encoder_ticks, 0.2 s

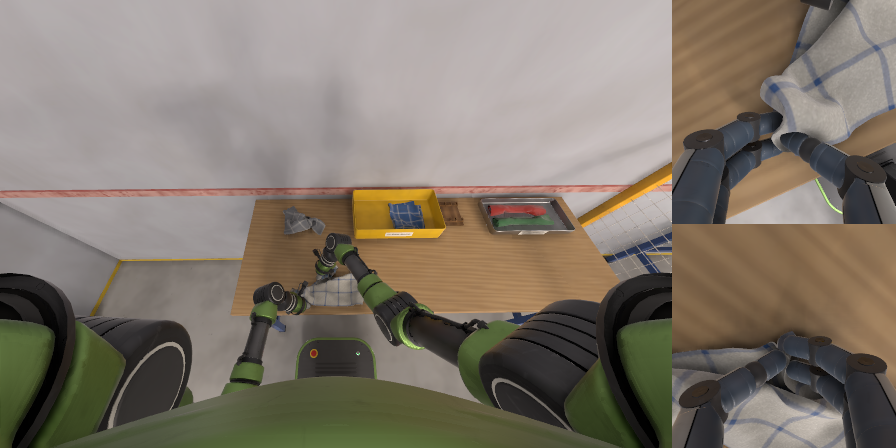R joints -28 15 58 37 -84 70, 435 39 14, 2 -2 -100, 65 -76 3, 0, tips 0 -7 141, 12 8 143, -12 8 143. L joints -3 -25 101 36 -80 44, 329 142 36, 38 -5 -93, -53 -83 -17, 0, tips 0 5 141, 12 -8 144, -12 -6 144. Torso joints 837. Base. Head 0 58. Camera 100 1 978, 53 0 -85, 0 -100 0
1728,2216,2710,2472,1091,2839,0,0,-7,141,12,8,143,-12,8,143,2018,1768,3198,2453,1133,2547,0,0,5,141,12,-8,144,-12,-6,144,837,0,0,2048,2048,2709

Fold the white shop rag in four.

1725,2216,2708,2474,1094,2839,0,0,-9,142,12,8,144,-12,9,144,2018,1769,3197,2453,1132,2547,0,0,-14,129,12,10,135,-12,11,136,837,0,0,2048,2047,2709
